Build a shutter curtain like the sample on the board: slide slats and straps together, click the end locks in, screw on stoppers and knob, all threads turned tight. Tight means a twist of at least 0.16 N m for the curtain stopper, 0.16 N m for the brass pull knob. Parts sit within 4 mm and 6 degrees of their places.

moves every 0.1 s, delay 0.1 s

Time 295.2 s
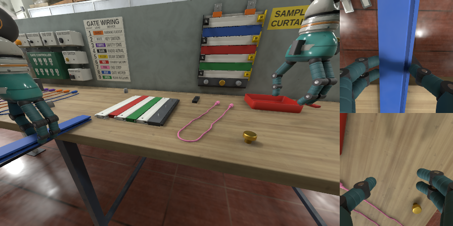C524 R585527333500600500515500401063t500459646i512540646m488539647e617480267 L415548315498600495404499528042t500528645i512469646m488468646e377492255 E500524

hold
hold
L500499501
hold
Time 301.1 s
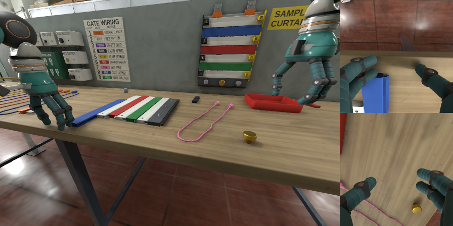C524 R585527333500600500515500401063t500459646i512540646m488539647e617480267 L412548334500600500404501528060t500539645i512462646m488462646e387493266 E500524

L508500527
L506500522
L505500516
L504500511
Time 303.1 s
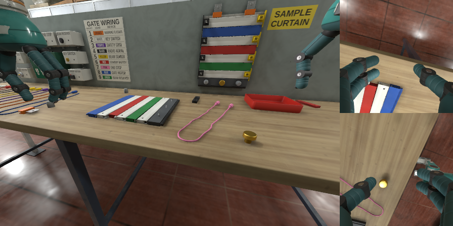C524 R571514304500600500514500401063t500459646i512540646m488539647e626470257 L428520311499600501400499499054t500536646i512465646m488465646e378476259 E500524

L510483475499494499500e495482493
L507490484499496500500e497491496
L503495493
hold
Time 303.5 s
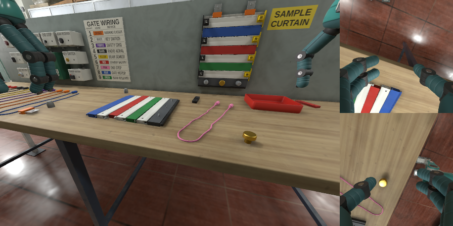C524 R571514304500600499514499401063t500459646i512540646m488539647e626471257 L431515304500600500400500493054t500536646i512465646m488465646e376471257 E500524

hold
R500500500501500500500 L500499500
hold
hold
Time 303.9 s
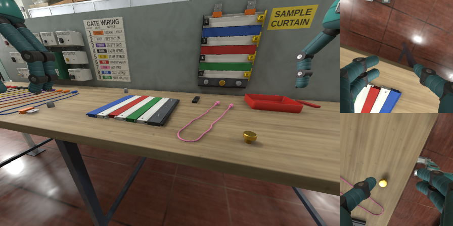C524 R571514304500600500514500401063t500459646i512540646m488539647e626471256 L431514303500600500400500493054t500536646i512465646m488465646e376471257 E500524

hold
B501499497
B503497492
R501500500 B505494485
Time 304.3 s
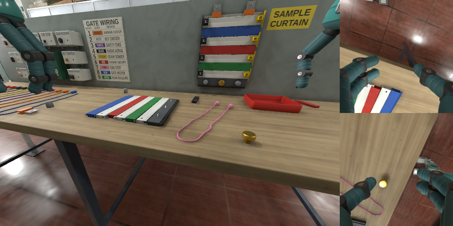C524 R571514304500600500514500401063t500459646i512540646m488539647e626471256 L431514304500600500400500493054t500536646i512465646m488465646e376471257 E500524

B508491479
B510488473
B511486468
B513484463
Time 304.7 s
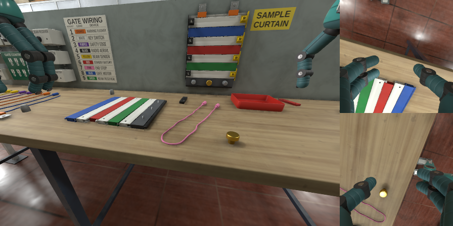C524 R571514304500600500514500401063t500459646i512540646m488539647e625470257 L431514304500600500400500493054t500536646i512465646m488465646e374471254 E500524

B515481457
B516479452
B518477447
B520475443
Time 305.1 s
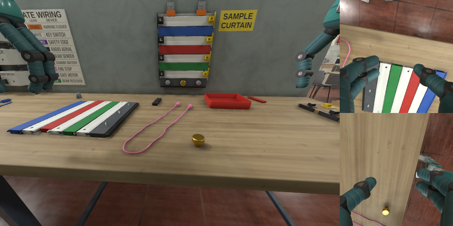C524 R571514304500600500514500401063t500459646i512540646m488539647e626470256 L431514304500600500400500493054t500536646i512465646m488465646e376471257 E500524

B521473438
B522471434
B523469431
B524468428
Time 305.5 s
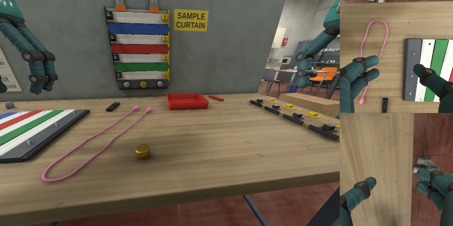C524 R571514304500600500514500401063t500459646i512540646m488539647e623470258 L431514304500600500400500493054t500536646i512465646m488465646e373471252 E500524

B524467425
B525466422
B526464420
B527463418
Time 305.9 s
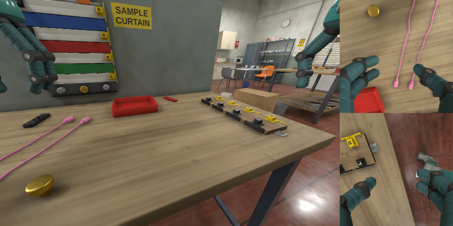C524 R571514304500600500514500401063t500459646i512540646m488539647e626470256 L431514304500600500400500493054t500536646i512465646m488465646e376471257 E500524

B527463418
B527463417
B528463416
B528463415
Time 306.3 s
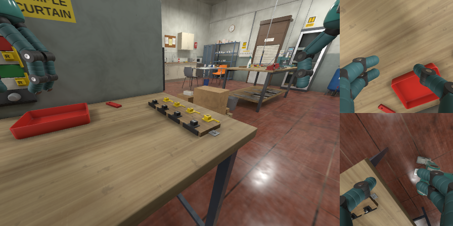C524 R571514304500600500514500401063t500459646i512540646m488539647e626470256 L431514304500600500400500493054t500536646i512465646m488465646e376471257 E500524

B527462416
B527463418
B527464419
B526465420
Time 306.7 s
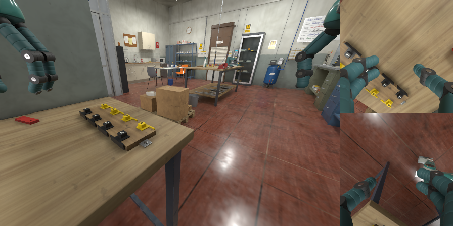C524 R571514304500600500514500401063t500459646i512540646m488539647e626470256 L431514304500600500400500493054t500536646i512465646m488465646e376471257 E500524

B525466423
B524467426
B524468428
B523469431
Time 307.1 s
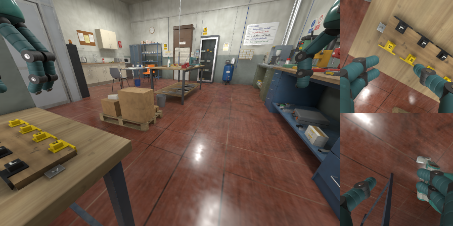C524 R571514304500600500514500401063t500459646i512540646m488539647e623470258 L431514304500600500400500493054t500536646i512465646m488465646e373471252 E500524

B522471435
B521473439
B519476443
B517478448
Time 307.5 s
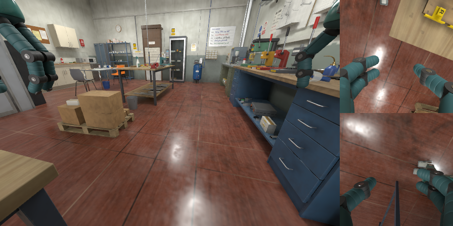C524 R571514304500600500515500401063t500459646i512540646m488539647e626470256 L431514304500600500400500493054t500536646i512465646m488465646e376471257 E500524

B516480453
B515481458
B513484463
L500500500 B511487469
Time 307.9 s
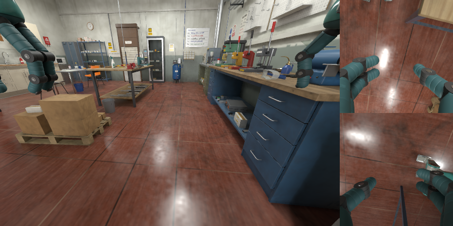C524 R571515304500600500515500401063t500459646i512540646m488539647e624470257 L431514304500600500400500493054t500536646i512465646m488465646e374471254 E500524

B509489475
B507491480
B504494486
B502497492
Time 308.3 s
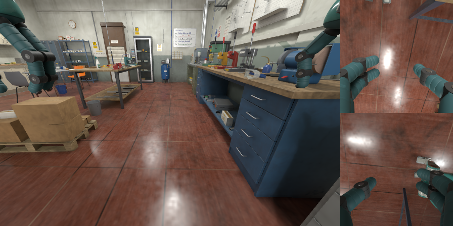C524 R571515304500600500514500401063t500459646i512540646m488539647e626470256 L431514304500600500400500493054t500536646i512465646m488465646e376471257 E500524

B504499498
B514500500
B529501500
B543500500
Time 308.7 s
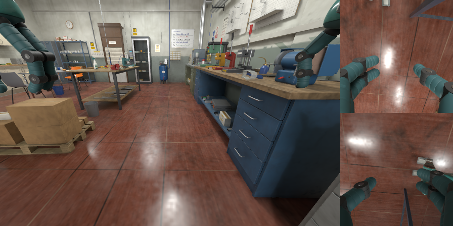C524 R571514304500600501515501401063t500459646i512540646m488539647e626471255 L431514304500600501400500493054t500536646i512465646m488465646e376471255 E500524

B550500500
B548500500
B540500500
B525500500
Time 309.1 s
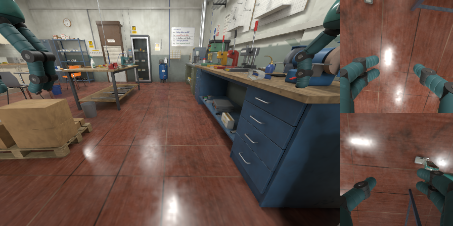C524 R571515304500600500514500401063t500459646i512540646m488539647e626470254 L431515304500600500400500493054t500536646i512465646m488465646e376471255 E500524

B509500501
B503500503
B507500507
B515500512
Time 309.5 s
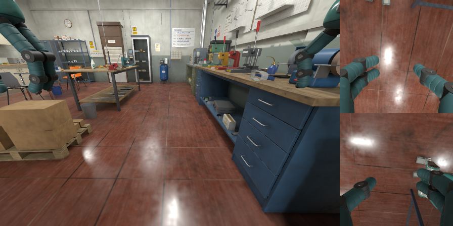C524 R571514304500600501515501401063t500459646i512540646m488539647e626471257 L431514304500600500400500493054t500536646i512465646m488465646e376471258 E500524

B523501517
B530501521
B536501526
B541502530
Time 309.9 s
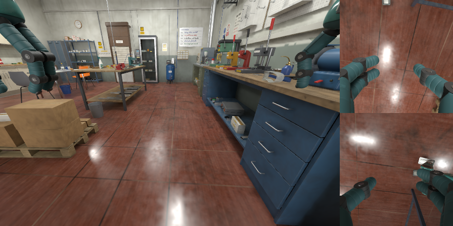C524 R571514304500600500515500401063t500459646i512540646m488539647e627471253 L431514304500600500400500493054t500536646i512465646m488465646e377471256 E500524

B546502533
B550502536
B554503540
B558504543
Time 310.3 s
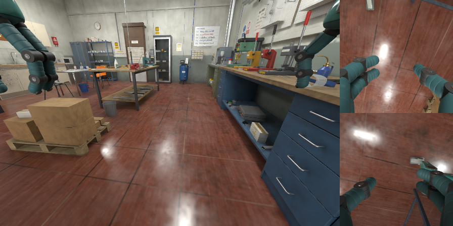C524 R571514304500600500515500401063t500459646i512540646m488539647e626470256 L431514304500600500400500493054t500536646i512465646m488465646e376471257 E500524

B562504546
B565504548
B567504550
B569504551
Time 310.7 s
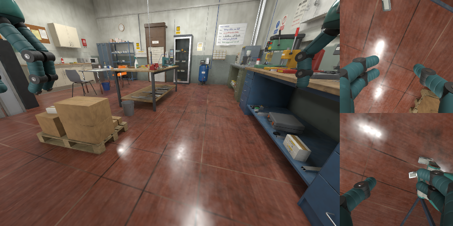C524 R571514304500600500515500401063t500459646i512540646m488539647e627470250 L431514304500600500400500493054t500536646i512465646m488465646e377471255 E500524

B571504552
B571505552
B572505553
B572505553
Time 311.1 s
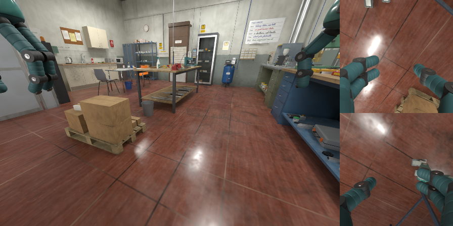C524 R571514304500600500515500401063t500459646i512540646m488539647e626470256 L431514304500600500400500493054t500536646i512465646m488465646e376471257 E500524

B570504552
B569504551
B567504550
B565504548
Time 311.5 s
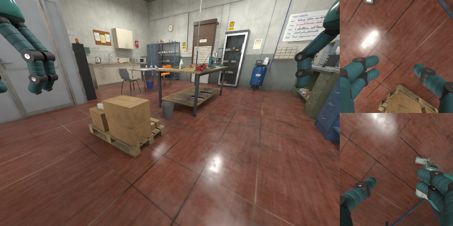C524 R571514304500600500515500401063t500459646i512540646m488539647e627470250 L431514304500600500400500493054t500536646i512465646m488465646e377471255 E500524

B562504546
B559504543
B555503540
B550502537
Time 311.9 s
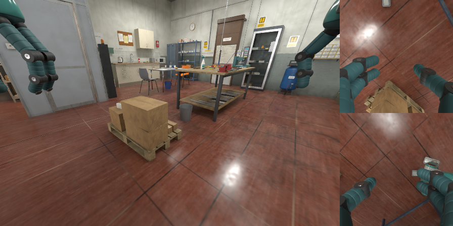C524 R571514304500600500514500401063t500459646i512540646m488539647e626470256 L431514304500600500400500493054t500536646i512465646m488465646e376471257 E500524

B545502534
B540502530
B535501526
B530501522
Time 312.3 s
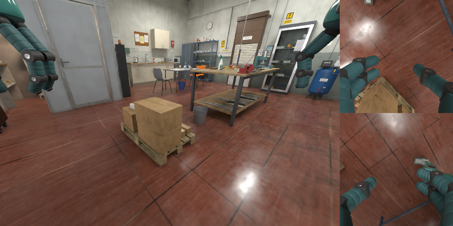C524 R571514304500600500514500401063t500459646i512540646m488539647e626470256 L431514304500600500400500493054t500536646i512465646m488465646e376471257 E500524

B524501517
B518501513
B511500509
B505500504
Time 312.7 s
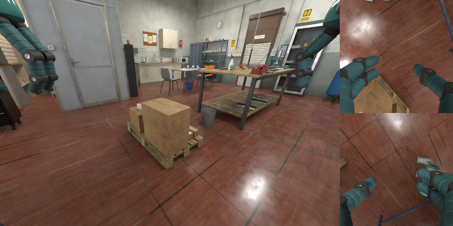C524 R571514304500600500515500401063t500459646i512540646m488539647e626470256 L431514304500600500400500493054t500536646i512465646m488465646e376471256 E500524

hold
hold
hold
hold
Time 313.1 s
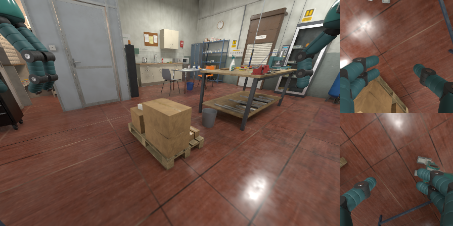C524 R571514304500600500514500401063t500459646i512540646m488539647e626470256 L431514304500600500400500493054t500536646i512465646m488465646e376471257 E500524

hold
B503500501
B508500504
B515499508
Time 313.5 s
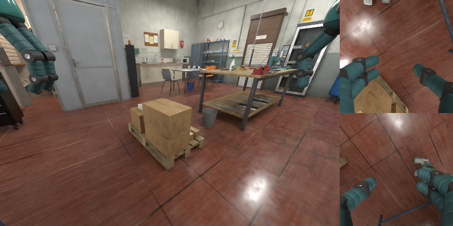C524 R571514304500600501514501401063t500459646i512540646m488539647e626471256 L431514304500600500400500493054t500536646i512465646m488465646e376471257 E500524

B522499512
B528498515
B534498519
B540498522
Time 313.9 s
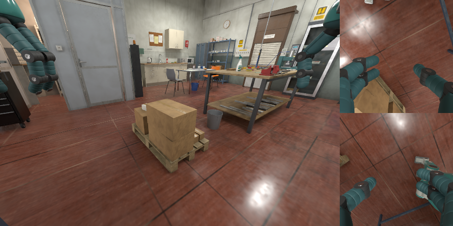C524 R571514304500600500514500401063t500459646i512540646m488539647e626470256 L431514304500600500400500493054t500536646i512465646m488465646e376471257 E500524

B546498525
B551498527
B556498530
B560498532
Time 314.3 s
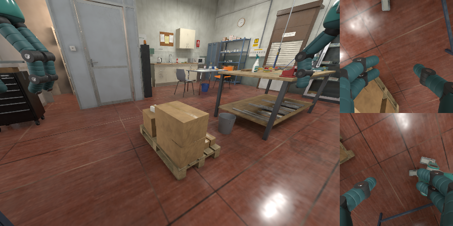C524 R571514304500600500515500401063t500459646i512540646m488539647e626471251 L431514304500600500400500493054t500536646i512465646m488465646e376471255 E500524

B563498534
B565498535
B568498537
B570499538
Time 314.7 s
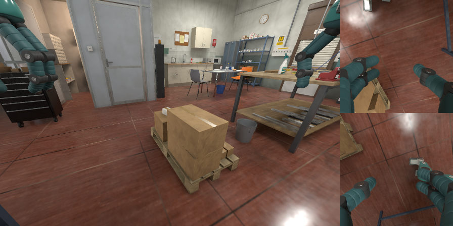C524 R571514304500600500515500401063t500459646i512540646m488539647e626470256 L431514304500600500400500493054t500536646i512465646m488465646e376471257 E500524

B571499539
B571498539
B571498538
B570498537
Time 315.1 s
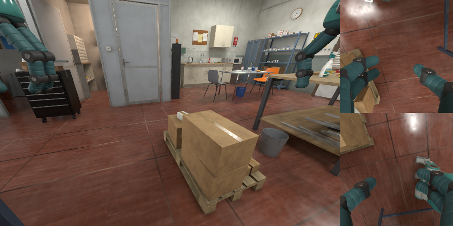C524 R571514304500600500515500401063t500459646i512540646m488539647e626470256 L431514304500600500400500493054t500536646i512465646m488465646e376471257 E500524

B569498537
B567498537
B564498535
B560498532
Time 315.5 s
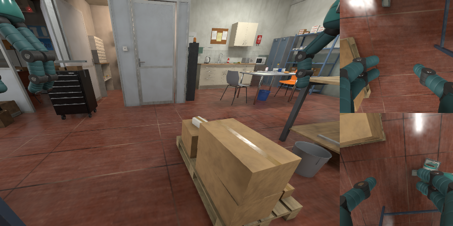C524 R571515304500600500515500401063t500459646i512540646m488539647e626470251 L431514304500600500400500493054t500536646i512465646m488465646e376471255 E500524

B557498531
B553498529
B548498526
B542498522
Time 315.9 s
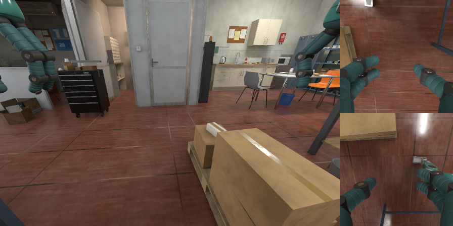C524 R571515304500600500514500401063t500459646i512540646m488539647e626470256 L431514304500600500400500493054t500536646i512465646m488465646e376471256 E500524

B536498520
B531499517
B525499513
B518499509
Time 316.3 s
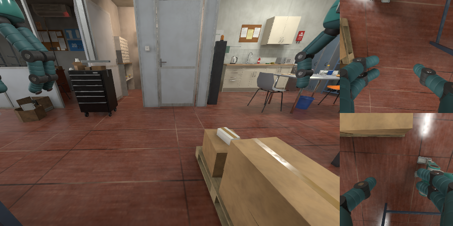C524 R571514304500600500515500401063t500459646i512540646m488539647e626470256 L431514304500600500400500493054t500536646i512465646m488465646e376471256 E500524

B511499506
hold
B502500502
B505500503
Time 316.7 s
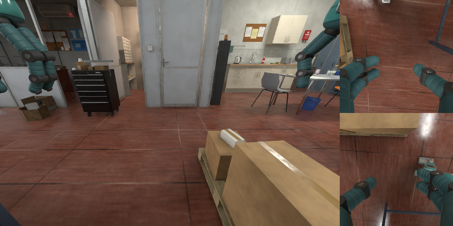C524 R571514304500600500514500401063t500459646i512540646m488539647e626470256 L431514304500600500400500493054t500536646i512465646m488465646e376471257 E500524

B509499506
B513499508
B517499511
B521498513
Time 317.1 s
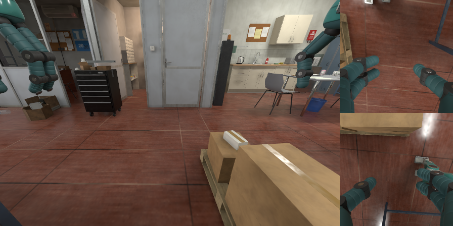C524 R571514304500600500514500401063t500459646i512540646m488539647e626471255 L431514304500600500400500493054t500536646i512465646m488465646e376471257 E500524

B525498515
B528498517
B531498520
B535497522
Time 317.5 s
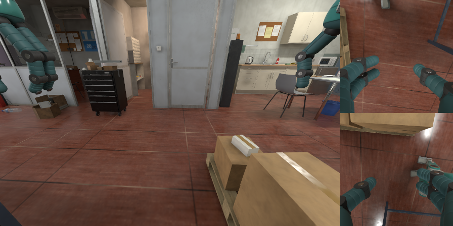C524 R571514304500600500514500401063t500459646i512540646m488539647e626470253 L431514304500600500400500493054t500536646i512465646m488465646e376471256 E500524

B538497524
B542497526
B545498528
B548498530
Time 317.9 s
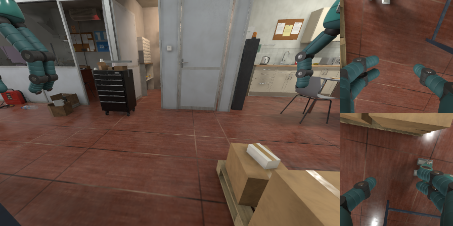C524 R571514304500600500515500401063t500459646i512540646m488539647e626470256 L431514304500600500400500493054t500536646i512465646m488465646e376471257 E500524

B551497532
B553497534
B556497536
B558497537
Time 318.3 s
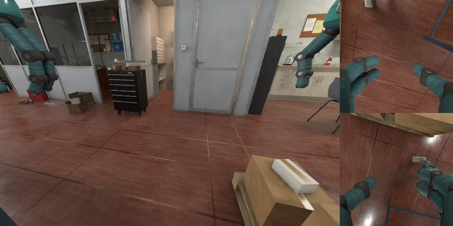C524 R571514304500600500514500401063t500459646i512540646m488539647e626471251 L431514304500600500400500493054t500536646i512465646m488465646e376471256 E500524

B561497538
B563497539
B565496541
B567496543
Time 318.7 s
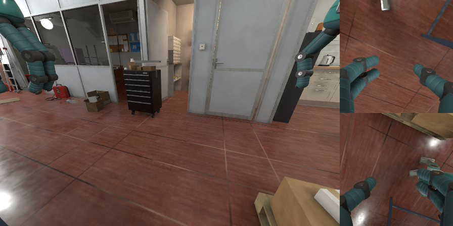C524 R571514304500600500514500401063t500459646i512540646m488539647e626470256 L431514304500600500400500493054t500536646i512465646m488465646e376471257 E500524

B569497544
B570497544
B571497544
B572497545
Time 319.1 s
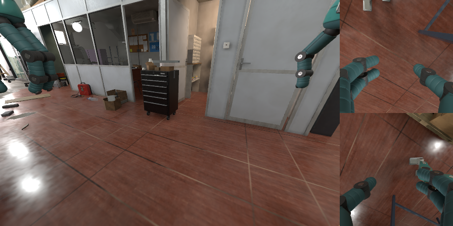C524 R571514304500600500515500401063t500459646i512540646m488539647e626470256 L431514304500600500400500493054t500536646i512465646m488465646e376471257 E500524

B573497547
B574496547
B575496547
B575497547
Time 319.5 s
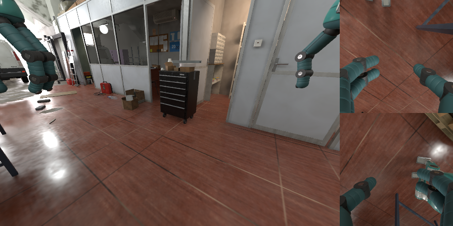C524 R571514304500600500515500401063t500459646i512540646m488539647e626470250 L431514304500600500400500493054t500536646i512465646m488465646e376471255 E500524

B575497547
B575497547
B574497547
B574497547
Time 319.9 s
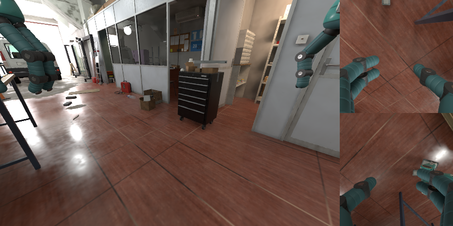C524 R571514304500600500515500401063t500459646i512540646m488539647e627470250 L431514304500600500400500493054t500536646i512465646m488465646e376471255 E500524

B573496546
B572496545
B571497545
B570497544
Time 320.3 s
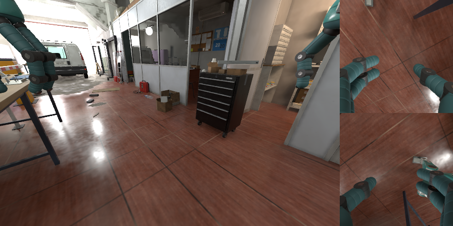C524 R571514304500600500515500401063t500459646i512540646m488539647e626470250 L431514304500600500400500493054t500536646i512465646m488465646e376471255 E500524

B568497543
B566497542
B564497541
B562496539
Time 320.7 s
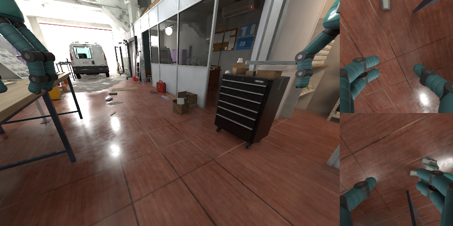C524 R571514304500600500515500401063t500459646i512540646m488539647e626470251 L431514304500600500400500493054t500536646i512465646m488465646e376471255 E500524

B560496538
B558497536
B556497535
B553497533
